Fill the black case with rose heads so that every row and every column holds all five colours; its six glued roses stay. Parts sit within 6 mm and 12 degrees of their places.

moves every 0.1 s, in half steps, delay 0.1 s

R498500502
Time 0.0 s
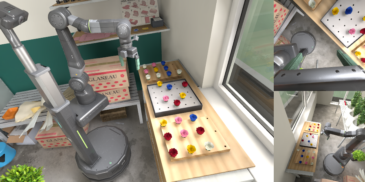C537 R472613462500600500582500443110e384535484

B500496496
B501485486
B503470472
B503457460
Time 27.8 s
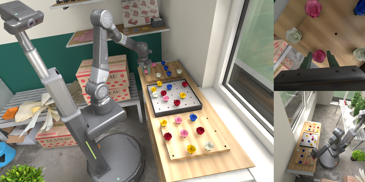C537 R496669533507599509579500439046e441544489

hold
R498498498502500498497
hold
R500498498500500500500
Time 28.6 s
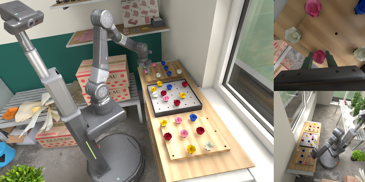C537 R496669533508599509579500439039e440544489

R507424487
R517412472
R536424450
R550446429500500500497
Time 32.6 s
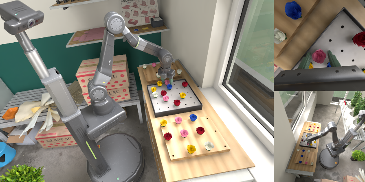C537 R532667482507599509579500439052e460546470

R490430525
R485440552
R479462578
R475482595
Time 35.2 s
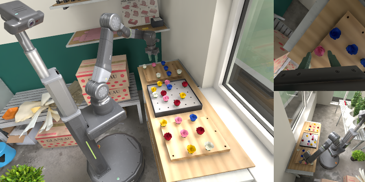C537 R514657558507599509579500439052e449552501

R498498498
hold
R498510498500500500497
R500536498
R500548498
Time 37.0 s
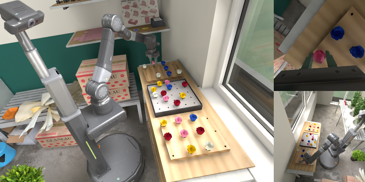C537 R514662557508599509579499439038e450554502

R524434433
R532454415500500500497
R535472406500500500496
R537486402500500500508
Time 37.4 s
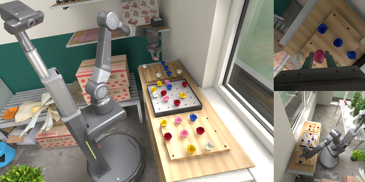C537 R519648544508599509579500439036e448547491

R537494400500500500508
R537498400
R537500402
R537498402
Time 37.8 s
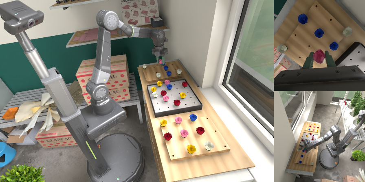C537 R529646520507599510579500439035e451545479

R535498402
R535498400
R535498400
R537498402
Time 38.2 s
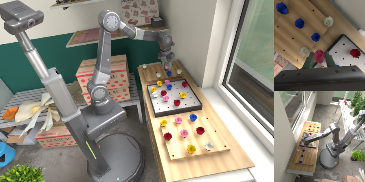C537 R536646501507599510579500439035e453544474

R535502402
R533512406
R530524415
R522536436
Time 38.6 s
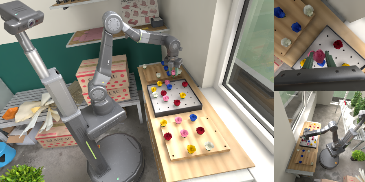C537 R544647480507599510579500439035e459545467

R511540465
R503532488
R500514498
hold
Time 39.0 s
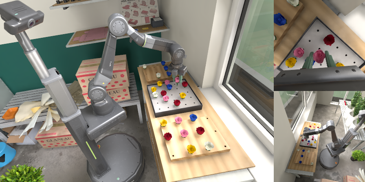C537 R548655470507599510579500439035e465548464

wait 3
R496498500
R494498503
hold
hold
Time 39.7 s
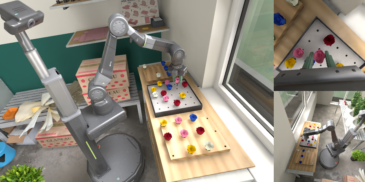C537 R548656470508599509579500439035e465548464

hold
R498518498
R498538498
R500544498
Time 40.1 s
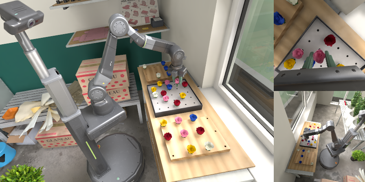C537 R548659470507599509579500439035e466549465

R498536498
R498526500
R498516500500500500517
R496508500
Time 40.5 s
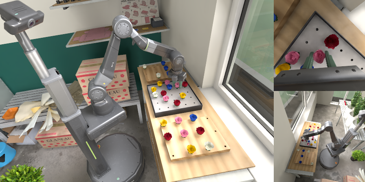C537 R548666470507599509579500439035e470551465

hold
hold
hold
hold
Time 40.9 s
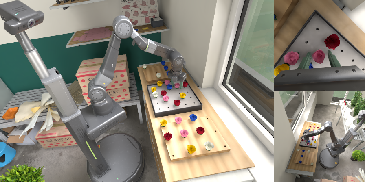C537 R548667470507599509579500439052e470552465

hold
hold
R498464500
R496432504
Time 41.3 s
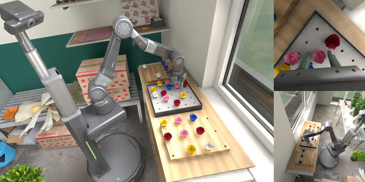C537 R548666470507599509579500439052e470552465

R493426529
R489440557
R486464582
R485484598
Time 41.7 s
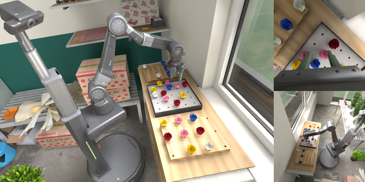C537 R547652479507599509579500439052e463548467

R484494604
R482498606
R482498604
R484498604
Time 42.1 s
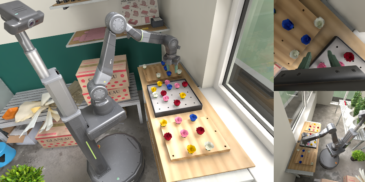C537 R544651502507599509579500439052e461548475

R484500604
R484500604
R482498604
R482498604
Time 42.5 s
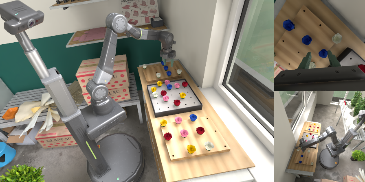C537 R540651525507599509579500439052e460551485

R484498604
R483502602
R483508596
R486514588
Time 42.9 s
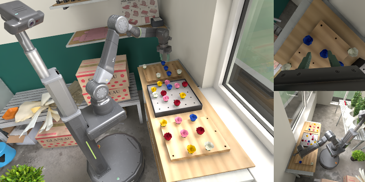C537 R537652548507599509579500439052e460556497

R490522563
R493528537
R497518514
hold
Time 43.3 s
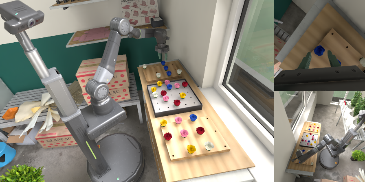C537 R535657561507599509579500439052e462562506

hold
hold
hold
R500498496
hold
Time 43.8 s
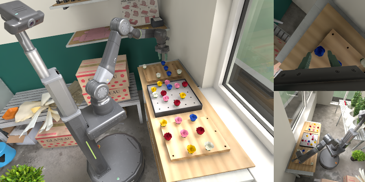C537 R535657561507599509579500439052e462562506

hold
R500500498
hold
hold
R498522498500500498497
